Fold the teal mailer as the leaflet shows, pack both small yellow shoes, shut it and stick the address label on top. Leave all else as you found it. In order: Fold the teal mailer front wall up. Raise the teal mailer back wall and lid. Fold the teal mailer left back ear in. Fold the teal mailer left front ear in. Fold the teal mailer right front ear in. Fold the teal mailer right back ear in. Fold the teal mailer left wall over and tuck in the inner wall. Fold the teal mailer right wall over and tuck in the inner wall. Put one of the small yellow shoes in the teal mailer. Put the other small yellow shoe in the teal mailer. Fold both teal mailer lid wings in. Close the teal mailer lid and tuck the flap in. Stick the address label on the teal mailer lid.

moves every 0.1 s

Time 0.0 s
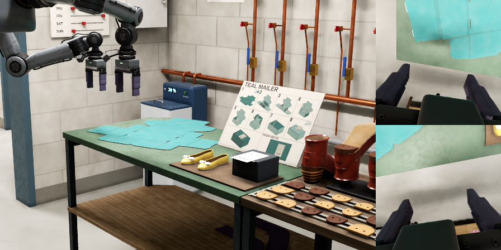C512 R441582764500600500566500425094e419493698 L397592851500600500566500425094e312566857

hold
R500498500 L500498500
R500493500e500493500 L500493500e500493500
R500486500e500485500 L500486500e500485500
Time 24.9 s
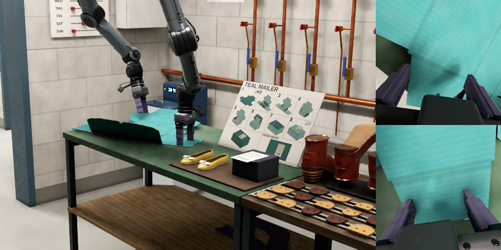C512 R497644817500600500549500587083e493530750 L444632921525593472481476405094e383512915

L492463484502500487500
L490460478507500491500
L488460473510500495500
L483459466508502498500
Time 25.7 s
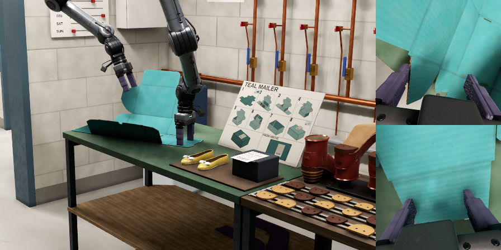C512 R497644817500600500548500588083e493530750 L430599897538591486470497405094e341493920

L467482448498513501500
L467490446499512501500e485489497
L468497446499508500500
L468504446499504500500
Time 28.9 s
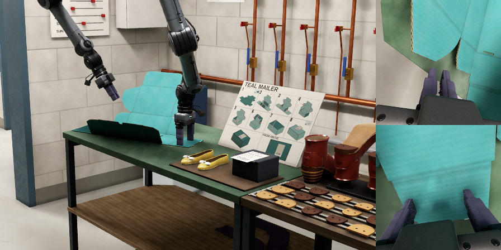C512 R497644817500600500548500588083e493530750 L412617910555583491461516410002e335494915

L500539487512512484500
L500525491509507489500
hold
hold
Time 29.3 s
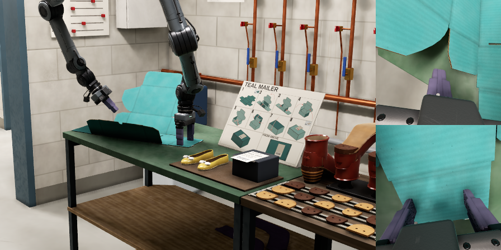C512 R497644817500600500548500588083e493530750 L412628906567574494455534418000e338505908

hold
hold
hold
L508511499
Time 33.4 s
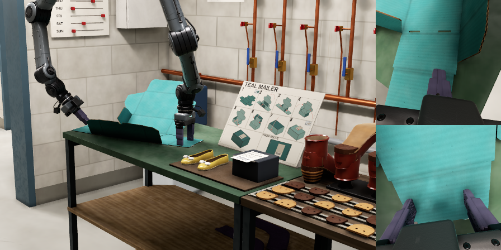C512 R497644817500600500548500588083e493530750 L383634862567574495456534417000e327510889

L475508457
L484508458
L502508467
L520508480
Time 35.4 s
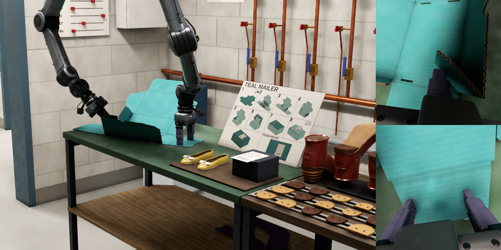C512 R497644817500600500549500587083e493530750 L416632851567574495456534417000e337519887

L513507474
L506507479
L501506486
L500505491
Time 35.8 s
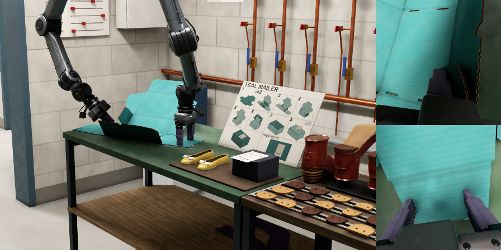C512 R497644817500600500549500587083e493530750 L419635843567574495456534417000e340524880

hold
hold
L498500499
hold
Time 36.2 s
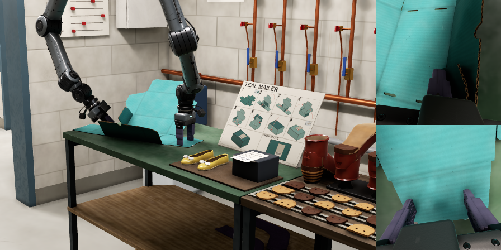C512 R497644817500600500549500587083e493530750 L419636842567574495456534417000e341524879

hold
L498499502
L495495514
L489491526
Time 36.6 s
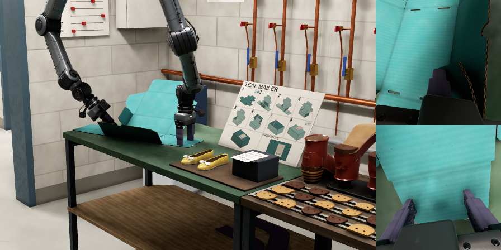C512 R497644817500600500549500587083e493531750 L418634846567574495456534417000e340523881

L481492532
L476496531499500501515
L472500530498499508500
L470502528497498515537
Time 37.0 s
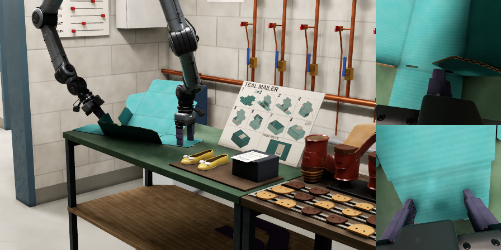C512 R497644817500600500549500587083e493530750 L407633859561579494454529416000e334515890

L473501525495497520500e497480528
L475501523495497524540
L478502522496497526540
L480504519498497527540
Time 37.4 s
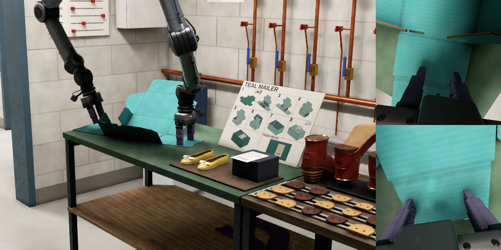C512 R497644817500600500549500587083e493530750 L397633870529595491452506412050e334508901

L486512517504497527538
L492519513508499524525
L497522506507500515500
R497508496500500501484 L498521502503500507500
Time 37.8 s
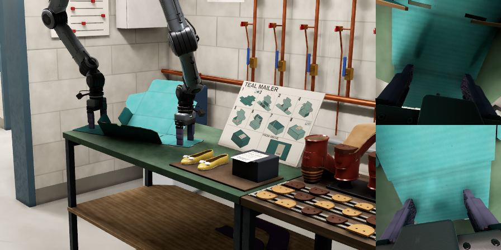C512 R497644817500600500549500587083e493530750 L394641875501600500453500412083e343514901

R497498496502499504500 L497515498
R496486496505498508463 L499509498
R491480491510497511500 L498507496
R485482483515497513460e500487462 L499509496
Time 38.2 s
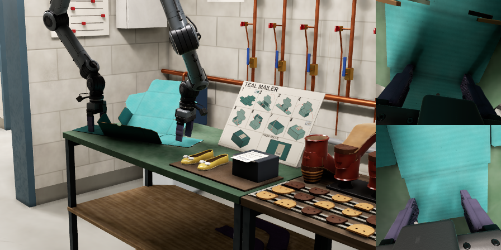C512 R494638814487598511547496588066e495528744 L393644875500600500453500412082e345517899

R476491473518496513460 L498510495
R471498469520496512460
R470500466521497511468
R470500466521497511470
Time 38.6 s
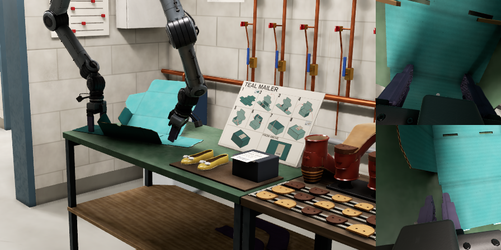C512 R481637801468587538544478587008e492521726 L393644875500600500453500412082e345517899

R473500469519497510500
R478499474516497508500
R487499484509498505500 L498510495500500500500
R496500494503500502500
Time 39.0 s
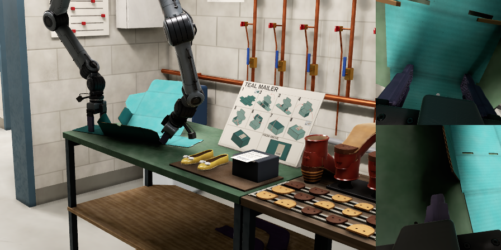C512 R473637792459574553544466583000e490519720 L393644875500600500453500412082e345517899

hold
R500500498
R499500499
R490503505
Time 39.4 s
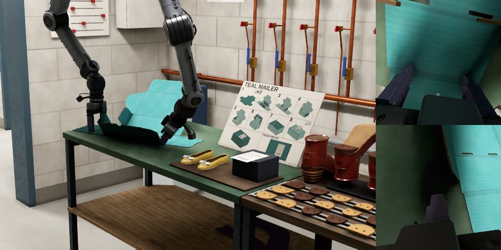C512 R472637793459574553545466583000e490519721 L393644875500600500453500412082e345517899

R480506512
R475508517500501500500
R479507518
R494504521
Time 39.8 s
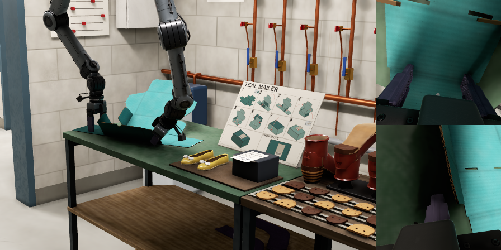C512 R463640801459574554545466582000e485523725 L393644875500600500453500412082e345517899

R512499524
R518494526
R515490528
R507487529
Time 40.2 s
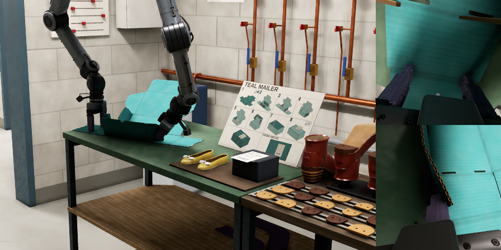C512 R469637814459574553545466582000e487526731 L393644875500600500453500412082e345517899

R500486529
R489487527
R480488523
R472492517
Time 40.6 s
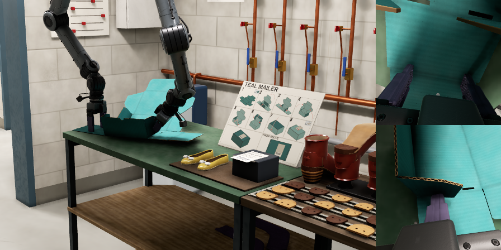C512 R463631826459574553545466582000e486527734 L393644875500600500453500412082e345517899

R468496511e481506502
R466502505
R467507500
R473510495
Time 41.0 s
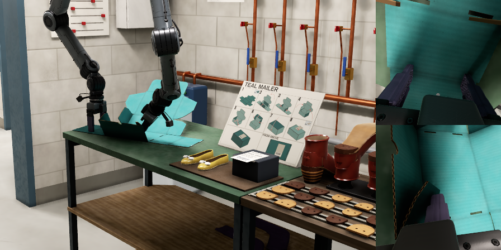C512 R449633828459574553545466582000e478530735 L393644875500600500453500412082e345517899

R481509494
R488508494
R492506494
hold
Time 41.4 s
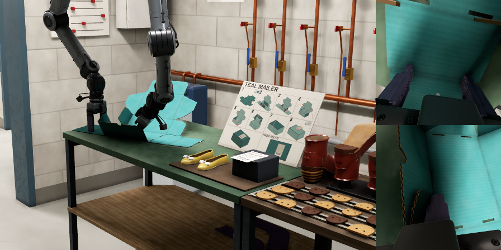C512 R444636827459574554545465582000e475531736 L393644875500600500453500412082e345517899

hold
hold
hold
hold
R503499498
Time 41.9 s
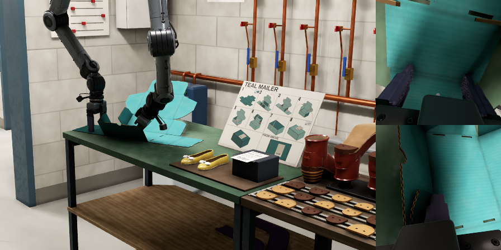C512 R444636827459574554545465582000e475531736 L393644875500600500453500412082e345517899

R514493501
R527488503
R536489499
R540493494
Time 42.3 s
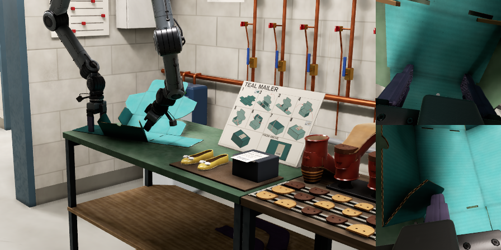C512 R457631827459574553545466582000e480529735 L393644875500600500453500412082e345517899

R545496493
R548497494
R551496497
R551495500
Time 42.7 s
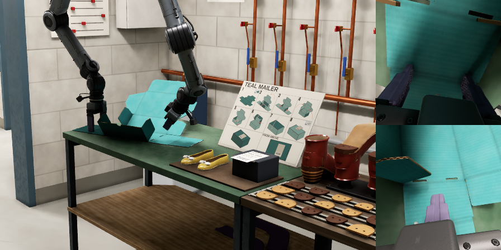C512 R478629826459574554545465582000e491527736 L393644875500600500453500412082e345517899

R548495509
R545497518
R535501531
R525505541
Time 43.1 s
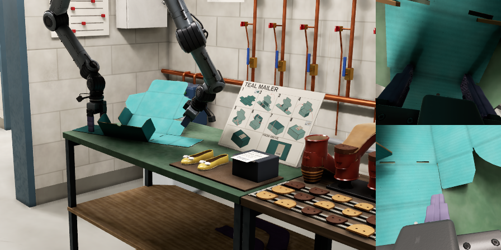C512 R496629838459574554545465582000e501527747 L393644875500600500453500412082e345517899

R518506546
R516507546
R511512542
R506514536
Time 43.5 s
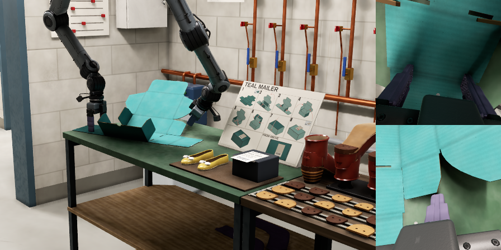C512 R502633858459573554545465582000e504527773 L393644875500600500453500412082e345517899

R503510519
hold
hold
R500501497
